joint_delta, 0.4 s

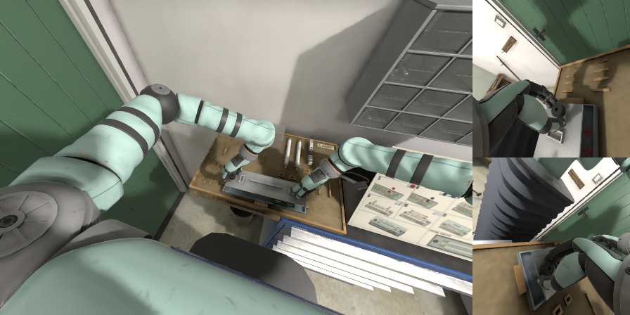R joints 71 54 -88 98 140 -66 -66, 367 -128 1044, 0 1 -100, -56 83 1, 31, tips 13 18 104, 21 61 106, 5 62 105. L joints 80 33 -94 91 147 -123 -107, 359 130 1047, 0 0 -100, 75 -67 0, 30, tips 13 -18 104, 20 -61 105, 6 -61 106. Torso joints 435. Base. Head 18 52. Camera 67 20 1560, 58 19 -79, 31 -95 0

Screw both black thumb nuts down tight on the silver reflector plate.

R551362483377607145284501t500499500i500501500m501500501 L455590536480538714689501t499501500i500499500m500499500 B500500500 E500500
